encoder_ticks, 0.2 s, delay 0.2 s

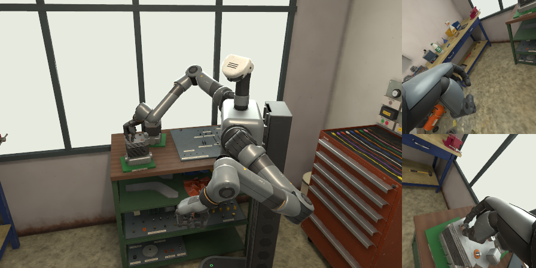R joints 101 70 -119 110 57 -60 108, 637 -276 186, 0 -2 -100, 83 -56 1, 0, tips 16 34 123, 24 57 124, 6 45 63, -14 42 56. L joints -48 37 77 138 98 -92 -20, 220 510 284, 0 0 -100, -98 19 0, 10, tips 18 -28 107, 26 -65 109, 6 -44 75, -13 -40 67. Torso joints 727. Camera 154 1247 957, 5 -90 -43, -100 -6 2
3202,2848,697,3297,2699,1363,3272,0,16,34,123,24,57,124,6,45,63,-14,42,56,1507,2467,2930,3623,3167,996,1825,10,18,-28,107,26,-65,109,6,-44,75,-13,-40,67,727

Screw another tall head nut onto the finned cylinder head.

3204,2842,702,3289,2719,1355,3270,2,16,33,123,24,58,124,6,45,64,-13,42,56,1507,2468,2929,3622,3167,997,1824,10,18,-28,108,25,-65,109,6,-44,74,-13,-40,67,727
